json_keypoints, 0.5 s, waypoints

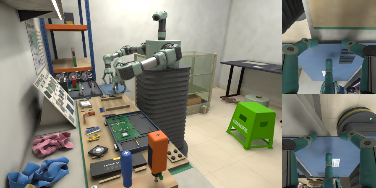R 381 -403 19, 2 25 -97, -87 49 11, 57, tips 0 -38 146, 34 15 146, -30 17 146. L 369 -102 24, 1 -24 -97, 86 50 -12, 57, tips 0 40 147, 33 -16 146, -29 -16 145. Base. Camera 701 1207 467, -36 -87 -33, -92 38 0
{"right": {"points": [378.9, -433.1, 135.2, 414.9, -421.9, 14.9, 347.8, -384.4, 23.1], "thumb": [0.0, -38.2, 146.4], "index": [34.4, 15.0, 146.4], "middle": [-29.7, 17.0, 146.2]}, "left": {"points": [367.3, -73.3, 140.3, 401.5, -83.1, 19.5, 335.5, -121.4, 28.3], "thumb": [0.0, 39.7, 146.6], "index": [32.7, -16.1, 146.4], "middle": [-28.6, -16.5, 145.3]}, "base": [0.0, 0.0, 0.000]}

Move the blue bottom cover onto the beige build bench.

{"right": {"points": [378.1, -430.2, 125.9, 411.6, -416.6, 5.5, 346.7, -380.9, 14.6], "thumb": [0.0, -36.7, 146.5], "index": [30.4, 17.5, 146.2], "middle": [-29.6, 17.0, 146.2]}, "left": {"points": [368.0, -74.9, 135.6, 401.7, -86.5, 14.9, 336.0, -123.6, 24.0], "thumb": [0.0, 36.7, 146.7], "index": [30.8, -18.1, 146.5], "middle": [-31.3, -17.8, 146.1]}, "base": [0.1, 0.0, 0.000]}
